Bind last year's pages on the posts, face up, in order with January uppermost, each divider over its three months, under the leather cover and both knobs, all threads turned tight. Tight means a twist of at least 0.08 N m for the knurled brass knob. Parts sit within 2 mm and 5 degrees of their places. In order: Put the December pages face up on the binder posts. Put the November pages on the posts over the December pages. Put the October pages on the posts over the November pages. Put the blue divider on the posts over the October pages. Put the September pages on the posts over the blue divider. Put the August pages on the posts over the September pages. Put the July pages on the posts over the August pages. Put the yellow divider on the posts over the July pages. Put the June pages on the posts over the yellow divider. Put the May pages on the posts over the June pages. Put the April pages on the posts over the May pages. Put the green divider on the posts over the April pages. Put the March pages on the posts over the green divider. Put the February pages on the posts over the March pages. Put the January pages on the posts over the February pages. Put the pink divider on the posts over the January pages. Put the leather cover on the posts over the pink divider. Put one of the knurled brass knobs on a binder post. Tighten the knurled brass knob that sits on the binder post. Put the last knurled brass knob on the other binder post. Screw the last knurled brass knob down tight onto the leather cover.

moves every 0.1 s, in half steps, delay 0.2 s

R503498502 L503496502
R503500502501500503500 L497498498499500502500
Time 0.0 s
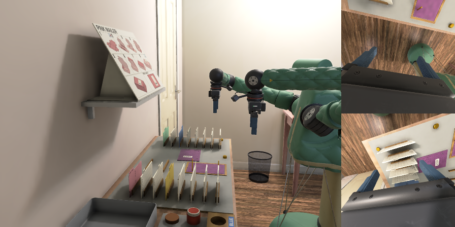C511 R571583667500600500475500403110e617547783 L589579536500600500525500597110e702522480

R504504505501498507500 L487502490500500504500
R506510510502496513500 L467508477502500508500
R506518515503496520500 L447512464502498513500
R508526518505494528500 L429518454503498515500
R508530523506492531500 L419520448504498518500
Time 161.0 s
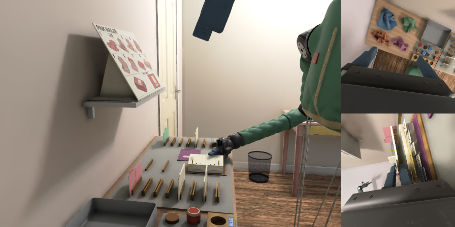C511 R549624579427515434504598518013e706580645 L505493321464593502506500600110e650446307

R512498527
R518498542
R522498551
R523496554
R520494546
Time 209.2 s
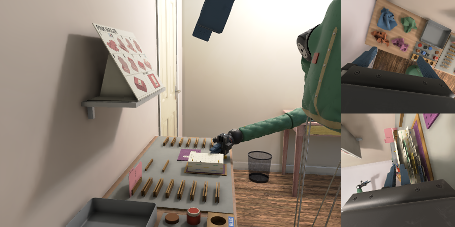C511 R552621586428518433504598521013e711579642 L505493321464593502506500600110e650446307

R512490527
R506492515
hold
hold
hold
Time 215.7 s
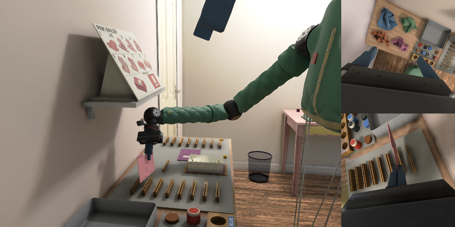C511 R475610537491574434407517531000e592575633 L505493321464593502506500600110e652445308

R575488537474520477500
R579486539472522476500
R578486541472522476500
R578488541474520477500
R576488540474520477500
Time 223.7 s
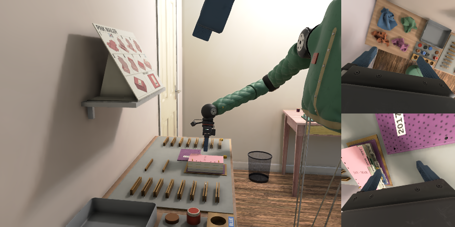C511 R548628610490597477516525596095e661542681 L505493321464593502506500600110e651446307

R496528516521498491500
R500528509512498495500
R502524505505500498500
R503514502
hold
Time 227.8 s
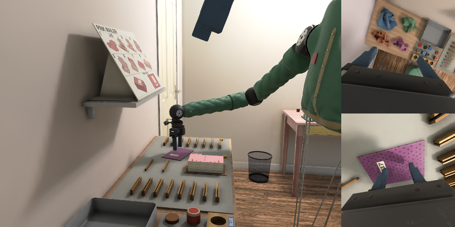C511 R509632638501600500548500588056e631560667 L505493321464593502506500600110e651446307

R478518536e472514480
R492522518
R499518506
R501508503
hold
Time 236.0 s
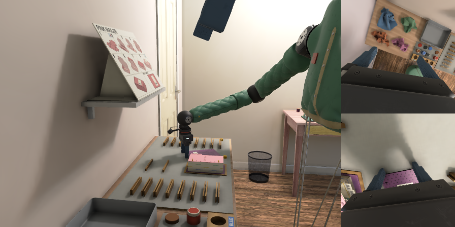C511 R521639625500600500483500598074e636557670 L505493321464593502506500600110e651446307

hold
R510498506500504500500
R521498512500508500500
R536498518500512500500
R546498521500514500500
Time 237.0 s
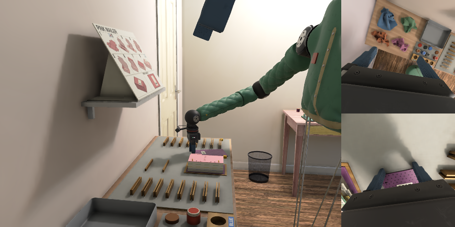C511 R533639630500600500494500600074e646551676 L505493321464593502506500600110e651446307

R554498505
R555498503
R552498506
R544500504
R530496503
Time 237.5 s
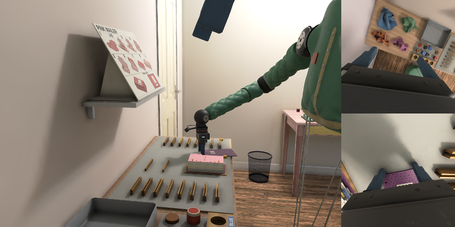C511 R546639630500600500495500600074e655542680 L505493321464593502506500600110e651446307

R512484502
R498472503
R492468502
R493474501
R496484500
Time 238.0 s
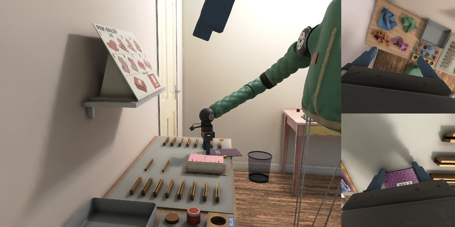C511 R552636631500600500495500600074e658537683 L505493321464593502506500600110e651446307

hold
hold
hold
hold
R504490500496502503500
R509480500491502504460
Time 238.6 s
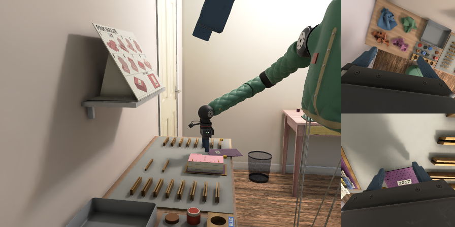C511 R551633631500600500495500600074e658536683 L505493321464593502506500600110e651446307

R521476500483504506460
R534476501474504506460
R548484499466502508475
R555492501463500509500
R562498500461500508500
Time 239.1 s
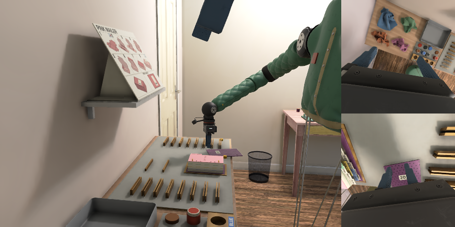C511 R555628630496599486497514599028e662526687 L505493321464593502506500600110e651446307

R561498502459500507500
R559498501459500507500
R561496502459500507500
R559494501461500508500
R556494501464502507500
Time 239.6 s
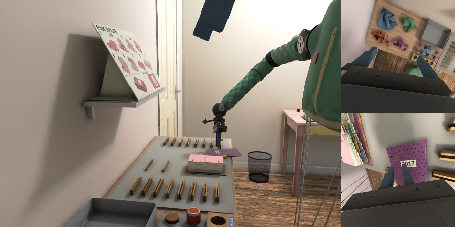C511 R571628629488587453495547588024e669504691 L505493321464593502506500600110e651446307

R561494502461502508500
R561494502461500508500
R558492502461500508500
R559492501461500508500
R561492502461500508500
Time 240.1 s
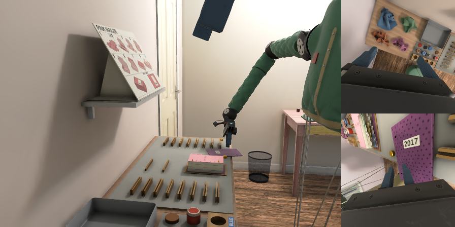C511 R586627630482567427491572568024e669491692 L505493321464593502506500600110e651446307

R560492503460500510500
R559490505460500510500
R559492505461500508500
R552494506465506506500
R542500507470512504500
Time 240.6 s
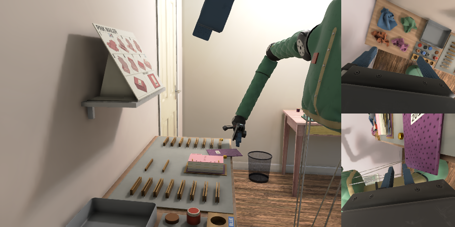C511 R601626631478536410484590540024e671494692 L505493321464593502506500600110e651446307

R528504511476522503500
R516510513482530499500
R511514513485534498500
R507514516488536498500
R506514517488536498500
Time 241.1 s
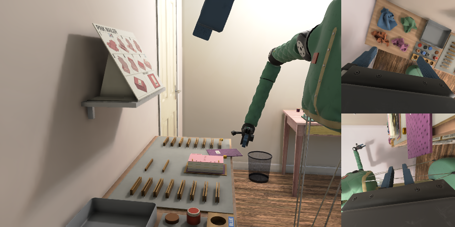C511 R608627633460515409487597521024e674501691 L505493322464593502506500600110e650446307

R506514517486536497500
R509516517486536497500
R508516518486538497500
R508516518486536497500
R508514518488536498500
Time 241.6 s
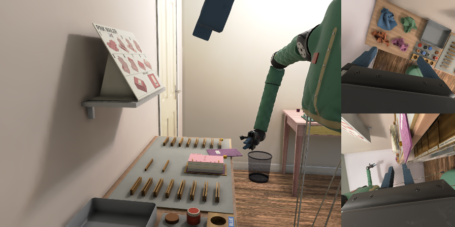C511 R610631638434506425495599512024e678506690 L505493321464593502506500600110e650446307

R505516519488534498500
R502516517488532498500
R488518509492524498500
R476518503495516497500
R462516495498508499500
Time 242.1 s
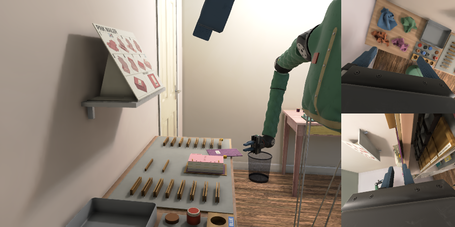C511 R611636642414500448499600502024e683513688 L505493321464593502506500600110e650446307

R455510491
R449502488
R451500489
R464498491
R478498495
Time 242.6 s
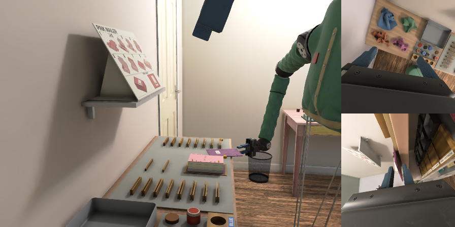C511 R600639641412500453500600500024e684520686 L505493321464593502506500600110e650447307

R492498498
hold
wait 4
R501498498
hold
hold
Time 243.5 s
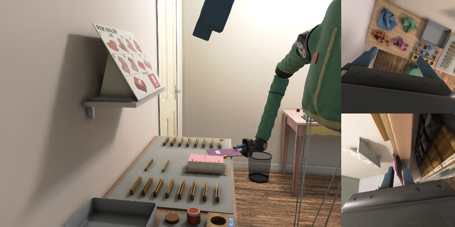C511 R595639640412500453500600500024e684522686 L505493321464593502506500600110e650446307

hold
R502500501499500502476
hold
hold
hold
hold
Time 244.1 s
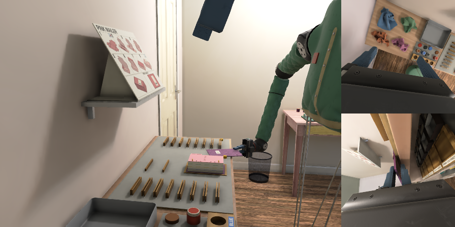C511 R595639639412500453499600500005e684522686 L505493321464593502506500600110e650446307

hold
R503492499
R503480499
R500462500
R500448500500500500500
R497438494
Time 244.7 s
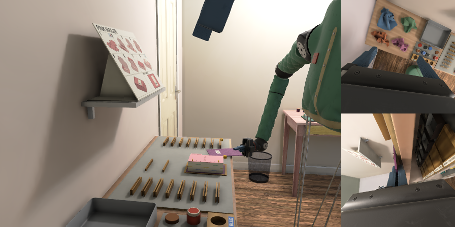C511 R595638639412500453500600500004e684520686 L505493321464593502506500600110e650447307

R492438482502502501500
R481444460503504502500
R471450441503508502500
R462454424505510503500
R458458415508510502500
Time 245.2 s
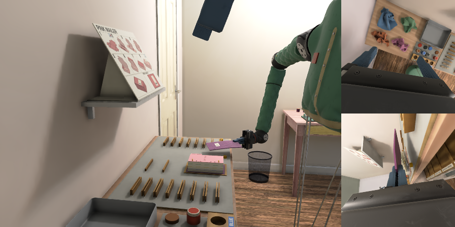C511 R593624635411501454500600502004e679507690 L505493321464593502506500600110e650446307

R457460412508510502500
R455460411508510502500
R455462411508510502500
R454464410508510502500
R455474411508510502500
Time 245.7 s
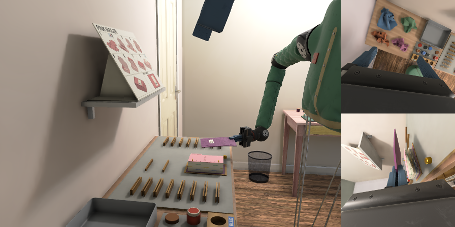C511 R581613614407503463499600508004e679509689 L505493321464593502506500600110e650446307

R455484409508510502500
R455498411508510502500
R458506415506510501500
R465514430506510501500
R475516450504506500500e506584460
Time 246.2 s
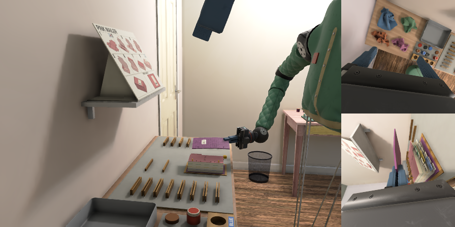C511 R568608591404504473500599516004e685530683 L505493321464593502506500600110e650446307

R486518472
R496514491502502501500
R502510501
hold
hold
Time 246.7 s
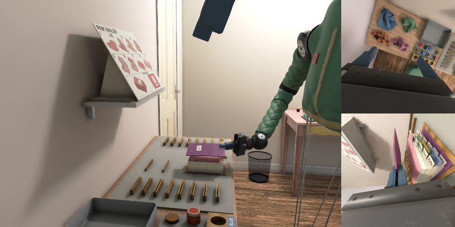C511 R562612579403505478500598520004e688549674 L505493321464593502506500600110e650447307

hold
hold
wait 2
R503498504
hold
hold
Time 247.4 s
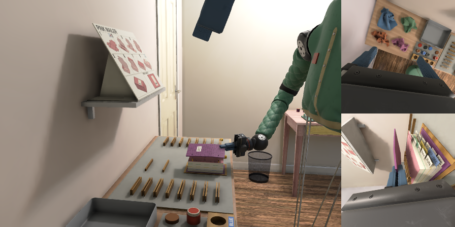C511 R562613579403505478500598520004e688550674 L505493321464593502506500600110e650447307

hold
R501502503
R503506504499498502500
R503508504501498503500
R503512504503498502500
R503514502503498502500
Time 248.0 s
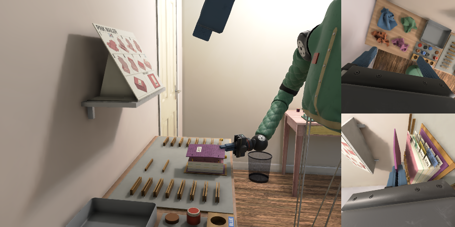C511 R562614579403504477500598520004e688550674 L505493321464593502506500600110e650447307

R503514502503496502500
R503514504
R503514504
R502510501
R502508501
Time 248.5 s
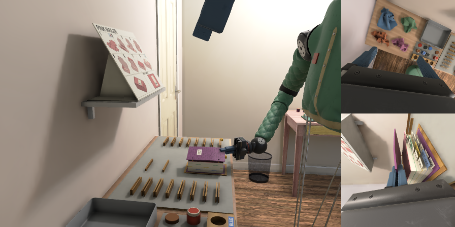C511 R562618580403504475498597523004e688551673 L505493321464593502506500600110e650446307

hold
hold
hold
R502498501500500500510
hold
hold
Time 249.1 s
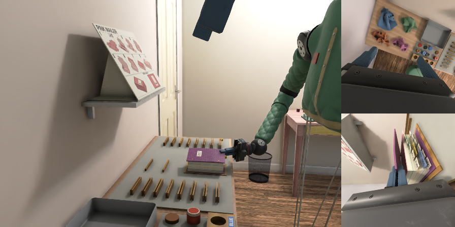C511 R562620579403504475498597523004e688553672 L505493321464593502506500600110e650446307

hold
R510498503
R519498503
R534498505
R549496507
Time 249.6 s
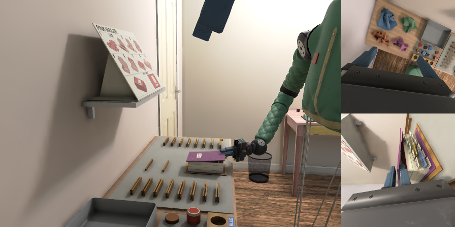C511 R562620579403504475499597523014e688552673 L505493321464593502506500600110e650447307

R552494506
R541490504
R526490503
hold
hold
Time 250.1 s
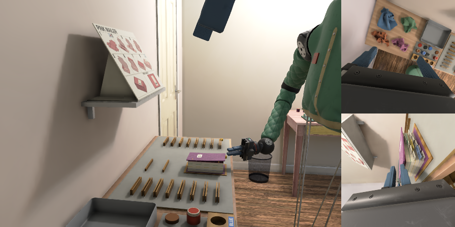C511 R573619580403504475499597523014e691546675 L505493321464593502506500600110e650446307

hold
hold
R503486502
R503474502
R502478501e513496498
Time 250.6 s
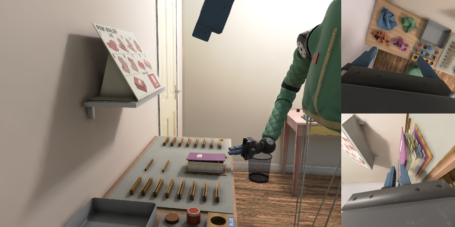C511 R574618580403504475499597523014e691545675 L505493321464593502506500600110e650447307

Re531512485
Re545522477
Re549524474
Re550526471
Re551526469
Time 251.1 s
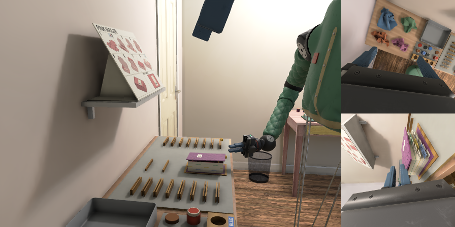C511 R574615580403504475499597523014e697545674 L505493321464593502506500600110e650446307

Re552528465
Re554528461
Re556530458
Re555530455
Re554530452
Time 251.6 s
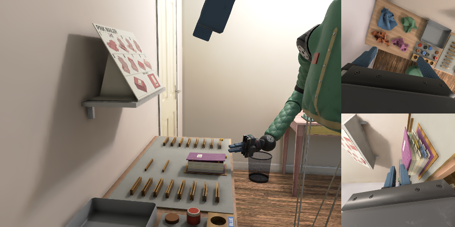C511 R574615580403504475499597523014e710551666 L505493321464593502506500600110e650447307

Re550530450
Re549530449
Re547530448
Re544528449
Re538528452
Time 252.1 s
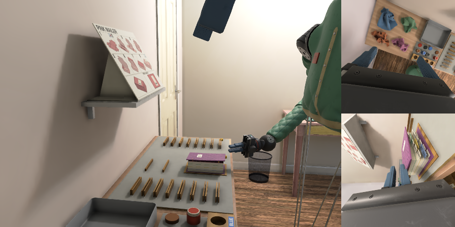C511 R574615580403504475498597523014e723558654 L505493321464593502506500600110e650447307

Re535526453
Re533524452
Re530522455
Re526520457
Re521520462
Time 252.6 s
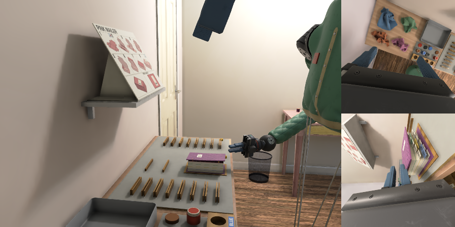C511 R574615580403504475499597523014e733565641 L505493321464593502506500600110e650447307

Re520518463
Re519516465
Re517516466
Re515514469
Re514514471
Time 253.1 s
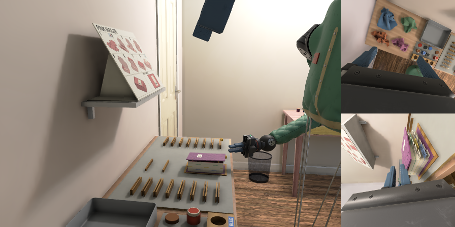C511 R574615580403504475499597523014e738569632 L505493321464593502506500600110e650447307

hold
Re510512474
Re512514470
hold
Re509512475
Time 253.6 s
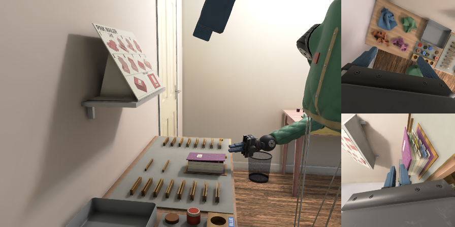C511 R574615580403504475498597523014e741571626 L505493321464593502506500600110e650447307

hold
Re509510475
hold
Re509510475
hold
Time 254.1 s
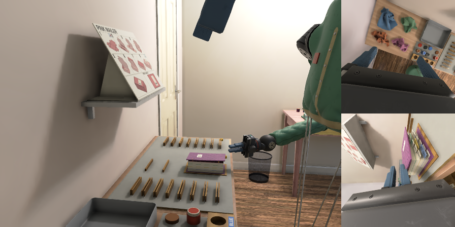C511 R574615580403504475499597523014e743574620 L505493321464593502506500600110e650447307

Re506510476
hold
Re506510476
hold
Re506510476
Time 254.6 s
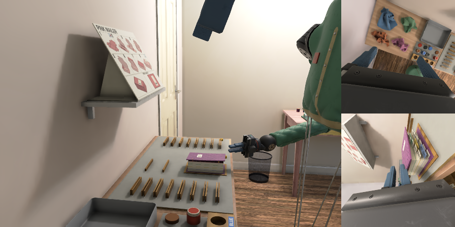C511 R574615580403504476499597523014e745575615 L505493321464593502506500600110e650447307

hold
Re505510478
R502496501500500500524
R499478502500504496500
R495460502498508492500
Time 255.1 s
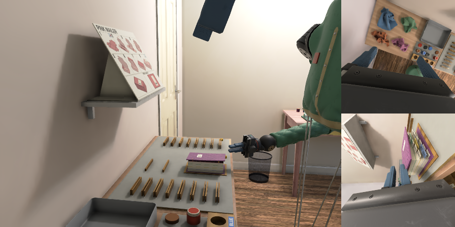C511 R574615580403504475499597523014e746577610 L505493321464593502506500600110e650447307

R487462499495514484500
R480478498493518476500
R478490499492522473500
R478494499493524471500
R479498500492524468500e472538473
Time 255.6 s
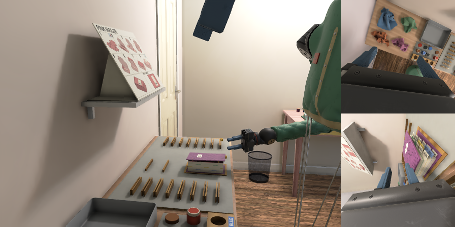C511 R571609580402515484512597520038e746578609 L505493321464593502506500600110e650447307

R479498500491524470500e462544474
R479498500491524470500e455552466
R480498498491524470500
R480496498492524468500
R480496498494524469500
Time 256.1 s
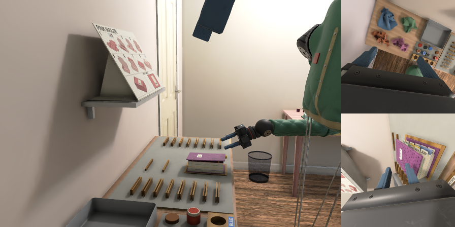C511 R565608579408540503540591507038e739589601 L505493321464593502506500600110e650447307

R481496497492524468500
R483498497491524470500
R483496497491522470500
R483496497492524468500e400558438
R483496497492524468500e393554434
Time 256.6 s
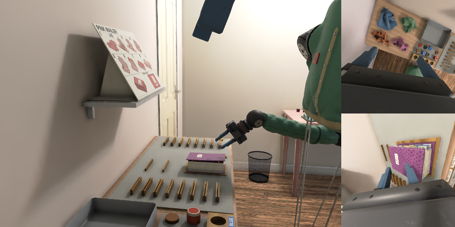C511 R559608578425564517563577489038e721604589 L505493321464593502506500600110e650447307

R485496494492522468500e391548437
R487500486492516468500
R491506479492510468500
R495512468489502466500
R502514455487494465500
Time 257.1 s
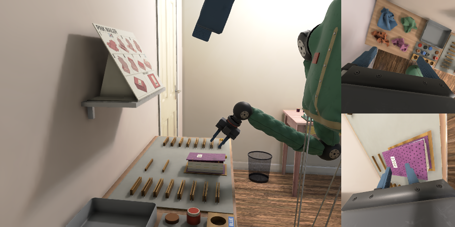C511 R554607576449583523578556471038e695616575 L505493321464593502506500600110e650446307

R505516450487488465500
R505516450486486467500
R503512465489490478500
R503504483495496488500
R503500495498498495500
